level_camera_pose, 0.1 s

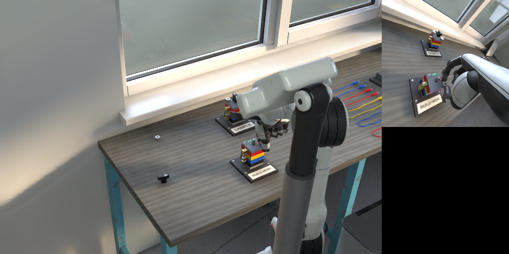R 252 1031 1316, 3 100 4, 23 -4 97, 0, tips 14 52 155, 35 79 158, 9 63 98, -14 59 89, -30 58 79. Base. Camera 1128, 0 59 81, 100 0 0
R563758579503600504523496597000t500500500i500500500m500500500r500500500l500500500 B500500500

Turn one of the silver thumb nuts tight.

Rt511507495i496492494
